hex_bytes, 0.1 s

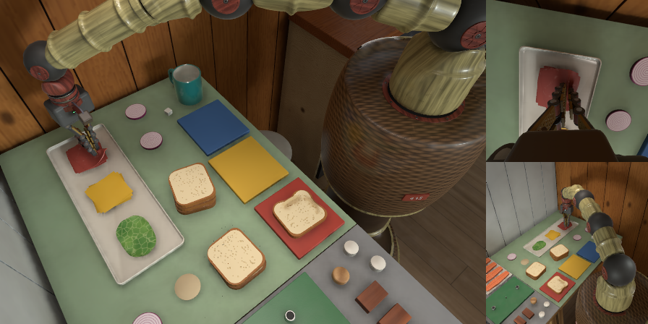R -417 729 596, -1 100 -1, 66 1 75, 4. Base. Camera 759, 0 80 59, 100 0 0

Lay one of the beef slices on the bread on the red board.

8057DC75D800800800F4C800800800
